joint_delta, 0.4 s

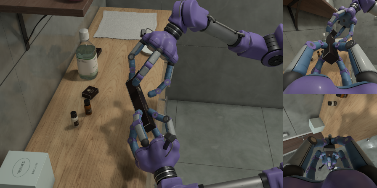R joints 16 17 107 66 -89 -127, 701 -233 205, 67 41 -62, -74 44 -51, 59, tips 0 -15 177, 18 0 178, 0 63 183, -63 0 182. L joints 36 -7 40 128 -95 48, 699 -90 165, 14 -97 20, -82 0 57, 27, tips 0 26 179, 25 0 180, 0 -21 179, -26 0 180. Camera 815 658 873, -11 -77 -63, -99 15 0

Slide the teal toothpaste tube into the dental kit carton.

R500500499501501499546t500467500i538500500m500510497r490500497 L501499499500500499485t501491496i487503494m500507497r511502495
